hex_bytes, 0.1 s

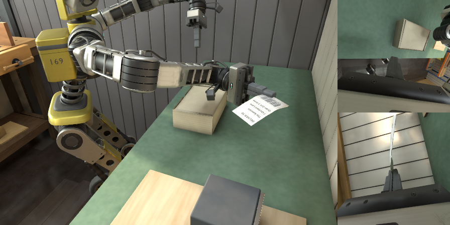R 252 312 580, 63 0 -78, 0 100 0, 0. L 104 292 996, -3 89 -45, -40 -42 -81, 0. Base. Camera 492, -2 52 85, 100 4 0

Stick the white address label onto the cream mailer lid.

7767FF7D57FF7CA7FFFFF7E27B47D58078127DCFFF7F78007CF
